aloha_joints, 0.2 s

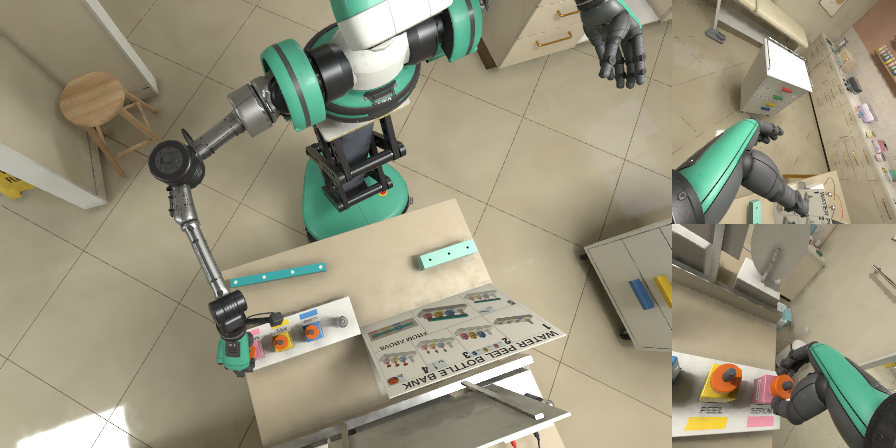R joints 46 84 -49 86 63 -52 40, 501 -575 126, -1 1 -100, 86 -51 -1, 32, tips 13 22 124, 24 68 125, 6 71 125, -10 43 56, -22 42 51. L joints 52 117 2 133 -84 76 -26, 384 315 545, 86 -39 -34, -22 -87 44, 96, tips 15 12 123, 21 -106 124, 4 -106 125, -13 -107 122, -28 -104 102. Torso joints 295. Base. Camera 544 -348 1110, -24 12 -96, 45 89 0
[0.910, 2.035, 0.043, 2.324, -1.468, 1.324, -0.459, 1.00, 0.015, 0.012, 0.123, 0.021, -0.106, 0.124, 0.004, -0.106, 0.125, -0.013, -0.107, 0.122, -0.028, -0.104, 0.102, 0.800, 1.467, -0.863, 1.499, 1.103, -0.908, 0.706, 0.34, 0.013, 0.022, 0.124, 0.024, 0.068, 0.125, 0.006, 0.071, 0.125, -0.010, 0.043, 0.056, -0.022, 0.042, 0.051, 0.295, 0.000, 0.000, 0.000]

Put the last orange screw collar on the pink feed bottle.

[0.906, 2.036, 0.044, 2.323, -1.469, 1.322, -0.459, 1.00, 0.015, 0.012, 0.123, 0.021, -0.106, 0.124, 0.004, -0.106, 0.125, -0.013, -0.107, 0.122, -0.028, -0.104, 0.102, 0.778, 1.481, -0.844, 1.394, 1.489, -0.780, 0.070, 0.47, 0.013, 0.015, 0.124, 0.024, 0.076, 0.125, 0.006, 0.078, 0.125, -0.010, 0.041, 0.059, -0.022, 0.040, 0.053, 0.295, 0.000, 0.000, 0.000]
